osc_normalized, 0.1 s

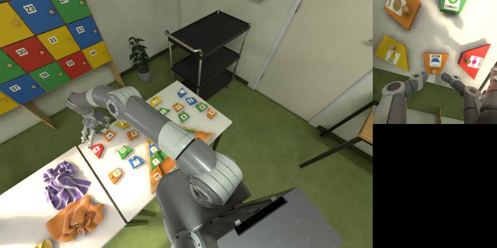R 691 378 65, 0 0 -100, -53 85 0, 30, tips 0 -28 175, 30 124 157, 0 25 178, -30 124 157. Base. Camera 1 126 945, 47 -24 -85, -45 -89 0

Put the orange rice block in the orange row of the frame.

[0.000, 0.000, 0.000, 0.000, 0.000, 0.000, 0.60, 0.000, 0.000, 0.000, 0.000, 0.000, 0.000, 0.000, 0.000, 0.000, 0.000, 0.000, 0.000, 0.000, 0.000, 0.000]
